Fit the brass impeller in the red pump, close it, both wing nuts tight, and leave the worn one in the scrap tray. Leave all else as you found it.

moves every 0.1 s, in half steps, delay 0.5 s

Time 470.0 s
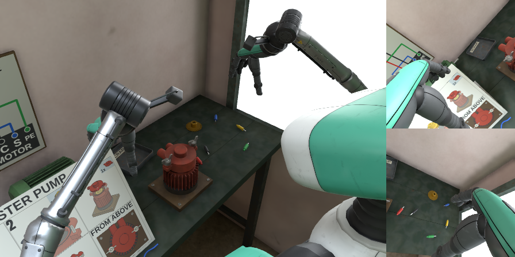C537 R537614458500600500446500584096t515488623i521606624m504606625r487607622l472604602e620614423 L461619384500600499554499416096t515512623i521394624m504394625r487393622l472396602e443610295

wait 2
Li501500500r500511501l500502501
Li502500500m501500500r500542494l502524507
Lm502500500r502564467l506554496
Li502500500r503552448l507562468
Lr502524453l504539454
hold
Lr500500493l500499484
Lr500500498
Lr500500498l501501497
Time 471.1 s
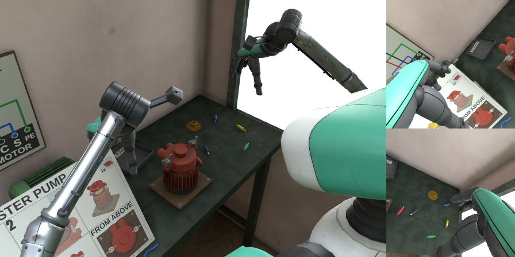C537 R537614458500600500446500584096t515488623i521606624m504606625r487607622l472604602e620614423 L461619384500600499554499416096t515512623i523395624m505394625r488436614l474422609e443610295

Ri501500500r500489501l500498501 Ll501500498
Ri502500500m501500500r500458494l502476507
Rm502500500r502436467l506446496
Rm502500500r503448447l507438468
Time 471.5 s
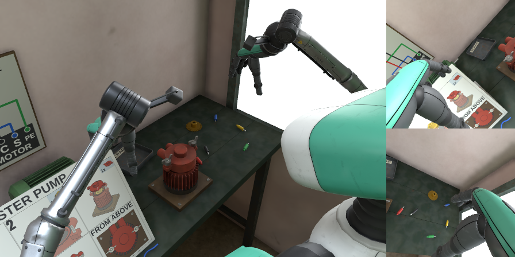C537 R537614458500600500446500584096t515488623i521606624m504606625r487607622l472604602e620614423 L461619384500600499554499416096t515512623i524395624m506394625r490460568l478461563e443610295

Ri501500500r502475456l504461454
Rl502488462
Rl500500484
Rr500501495l501500495
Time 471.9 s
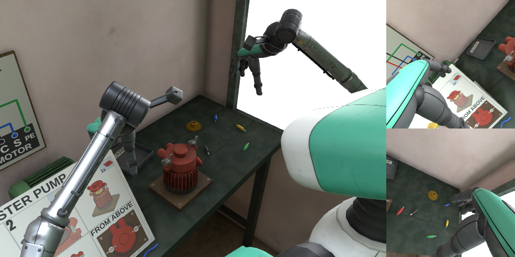C537 R537614458500600500446500584096t515488623i522605624m504606625r487579621l473590608e620614423 L461619384500600499554499416096t515512623i524395624m506394625r490460566l479461560e443610295

B503500503
B510499512
Rl500501499 B519499524
R495504506 B526498534
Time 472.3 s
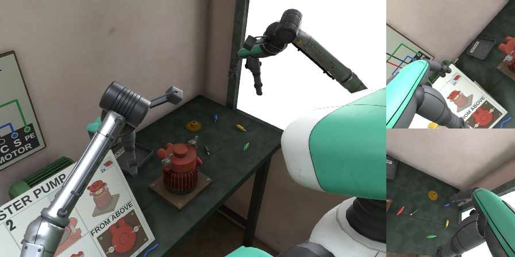C537 R537614458500600500446500584096t515488623i524605624m506606625r490539571l479539562e620614423 L461619384500600499554499416096t515512623i524395624m506394625r490460566l479461560e443610295

B531498539
B532498541
B530499538
B524499531
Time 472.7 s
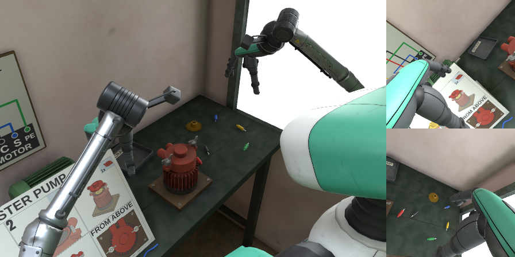C537 R534613459499600501444499583096t515488623i524605624m506606625r490540567l479538560e618614425 L458618383500600500556500417096t515512623i524395624m506394625r490460566l479461560e442610295

B515499520
L504496496
hold
hold
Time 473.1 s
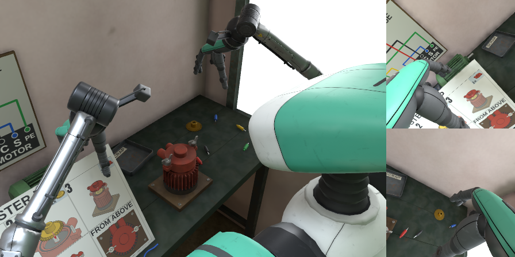C537 R510614466500600500435500576096t515488623i524605624m506606625r490540566l479539560e599614439 L444619382501600499565499424096t515512623i524395624m506394625r490460566l479461560e438610292

hold
hold
hold
hold
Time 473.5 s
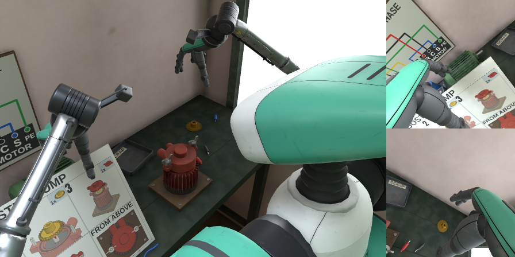C537 R500614467500600500432500573096t515488623i524605624m506606625r490540566l479539560e587614447 L437619381501600499568499427096t515512623i524395624m506394625r490460566l479461560e436610289

hold
Rt500504501i500493501m500496500 L531498511t500496501i500507501m500504500
Rt500509501i500488501m500491500 L562500528t500491501i500512501m500509500
Rt500511501i500486501m500488500 L587500540t500489501i500514501m500512500
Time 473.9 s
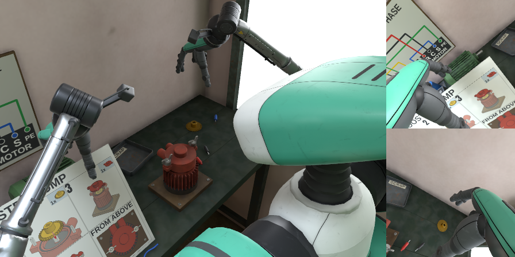C537 R500614467500600500432500573096t515488623i524605624m506606625r490540566l479539560e588614447 L438619381501600499568499427096t515512623i524395624m506394625r490460566l479461560e436610290

Rt500512500i500488500m500488500 L596502545t500487500i500512500m500512500e499488574
Rt500512500i500489500m500488500 L600508551502498500500t500488500i500511500m500512500e505474579
Rt500513500i500489500m500488500 L593518557t500487500i500511500m500512500e509464575
Rt500514500i500490500m500488500 L581534564t500486500i500511500m500512500e513470574
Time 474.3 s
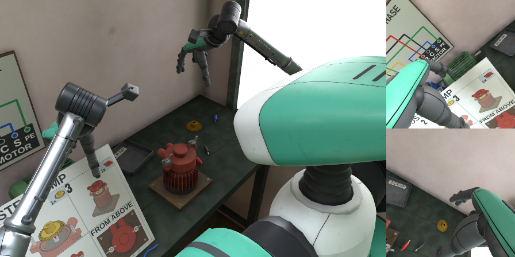C537 R500614467500600500432500573096t515490624i524601625m506604625r490540566l479539560e588614447 L442619382501600499568499427096t515510624i524399625m506396625r490460566l479461560e436610291

Ri500495500m500490500 L566548570500500500500t500488500i500505500m500512500e517488576
Rt500503500i500496500m500495500 L551560575t500497500i500505500m500505500
Rt500502500m500497500 L543568576t500498500i500503500m500505500
Rt500504499i500496499m500498499r500500499 L539570576t500501500i500501500m500501500
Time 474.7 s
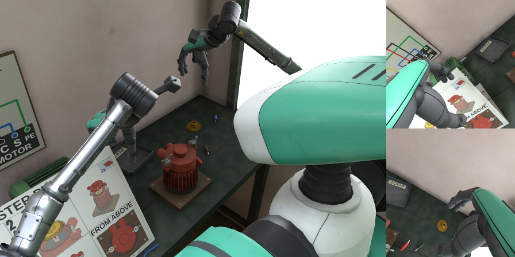C537 R500614467500600500432500573067t515505624i524585626m506589625r490540566l479539560e588614447 L461620392500600500569500428066t515495624i524415626m506411625r490460566l479461560e436607306

Rt500501500i500499500m500499500 L537568574t500493499i500503499m500504499r500500499l500500499
Rt500503500i500498500m500498500 L532560565t500499500i500501500m500501500r500500501
Rt500499500i500501500m500500501 L525548553502498500500t500496500i500503500m500502500r501500500
Ri500501500 L513528529t500501500i500499500m501500500r500500501
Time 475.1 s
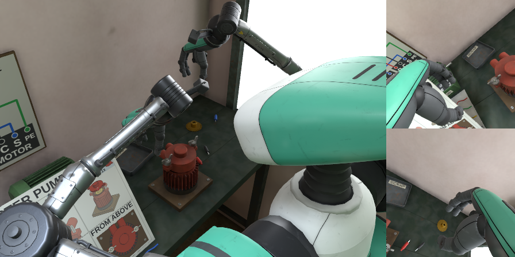C537 R500614467500600500432500573047t515516624i524577626m506578625r490540566l479539560e588614447 L474631406500600499569500428045t515484624i524424626m506423625r490460566l479461560e440604322

Rt500499500 L503510510
Li500499500m500499500
hold
hold
